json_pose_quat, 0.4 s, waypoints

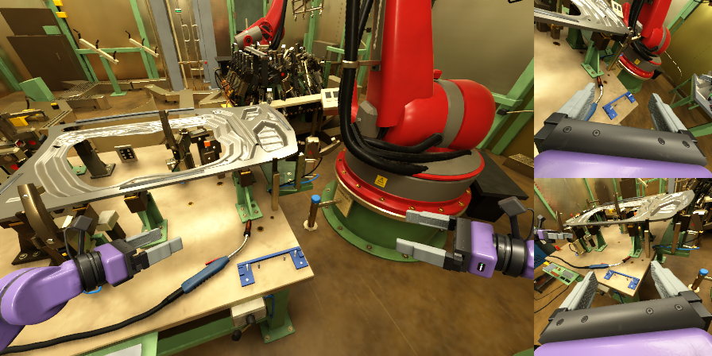R 365 -347 366, 68 67 -31, 69 -72 -5, 94. L 452 188 313, 62 -71 -33, -61 -70 37, 94. Base. Head -8 38. Camera 136 -11 726, 78 -10 -62, -13 -99 0
{"right": {"position": [0.365, -0.347, 0.366], "rotation": [0.236, -0.757, -0.286, -0.538], "gripper": 0.094}, "left": {"position": [0.452, 0.188, 0.313], "rotation": [0.339, 0.795, -0.181, 0.470], "gripper": 0.094}, "base": [0.000, 0.000, 0.000], "head": [-0.134, 0.671]}

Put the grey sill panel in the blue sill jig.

{"left": {"position": [0.452, 0.187, 0.314]}, "base": [0.034, 0.002, 0.126]}
